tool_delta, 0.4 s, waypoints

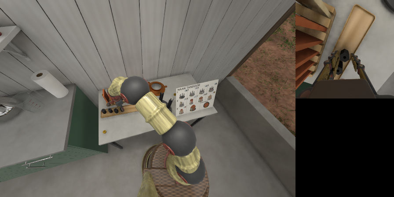R -253 867 439, 0 100 0, 67 0 -75, 42. Base. Camera 923, 0 84 54, 100 0 0

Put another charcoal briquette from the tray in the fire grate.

R500501499500500500485 B500500500
